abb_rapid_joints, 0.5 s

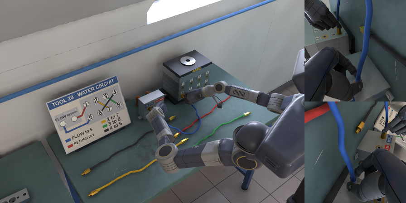R joints 21 50 -59 51 71 -32 -108, 712 -81 52, 81 -7 -59, 0 99 -12, 0, tips 17 37 124, 17 56 126, 6 45 63, -10 42 56, -22 42 51. L joints 35 64 -87 54 106 -27 -119, 714 158 78, 81 6 -59, 1 99 12, 0, tips 15 -36 123, 17 -57 126, 6 -44 63, -10 -42 57, -22 -41 51. Torso joints 656. Base. Camera -260 851 1220, 61 -43 -67, -58 -82 0
T_ROB_R: MoveAbsJ [20.5,49.6,-59.3,51.5,71.4,-31.9,-108.4], vmax, fine, tool0;
T_ROB_R: g_MoveTo 0.0;
T_ROB_R: Set_thumb [17.3,36.8,124.0];
T_ROB_R: Set_index [16.9,56.3,125.7];
T_ROB_R: Set_middle [6.2,45.0,63.0];
T_ROB_R: Set_ring [-10.2,42.1,56.3];
T_ROB_R: Set_little [-21.9,41.6,50.7];
T_ROB_L: MoveAbsJ [35.0,64.0,-87.3,54.2,106.4,-26.7,-119.2], vmax, fine, tool0;
T_ROB_L: g_MoveTo 0.0;
T_ROB_L: Set_thumb [14.9,-36.1,123.3];
T_ROB_L: Set_index [17.0,-56.9,125.6];
T_ROB_L: Set_middle [6.3,-44.3,62.7];
T_ROB_L: Set_ring [-10.2,-41.7,56.6];
T_ROB_L: Set_little [-21.8,-41.3,51.3];
Set_torso [655.9];
Set_base [0.0,0.0,0.0];

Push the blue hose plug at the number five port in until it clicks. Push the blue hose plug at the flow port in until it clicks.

T_ROB_R: MoveAbsJ [22.6,48.0,-60.5,55.8,67.0,-31.7,-104.3], vmax, fine, tool0;
T_ROB_R: Set_thumb [17.7,59.2,114.5];
T_ROB_R: Set_index [20.0,33.2,115.1];
T_ROB_R: Set_middle [6.2,44.7,63.1];
T_ROB_R: Set_ring [-10.1,42.9,55.9];
T_ROB_R: Set_little [-21.4,41.2,50.9];
T_ROB_L: MoveAbsJ [37.5,64.3,-89.8,58.6,103.5,-24.4,-115.0], vmax, fine, tool0;
T_ROB_L: g_MoveTo 0.3;
T_ROB_L: Set_thumb [17.2,-56.6,115.0];
T_ROB_L: Set_index [20.3,-32.5,114.4];
T_ROB_L: Set_middle [6.3,-44.2,62.7];
T_ROB_L: Set_ring [-10.3,-41.8,56.5];
T_ROB_L: Set_little [-21.1,-40.9,51.2];
Set_base [1.0,0.0,0.0];
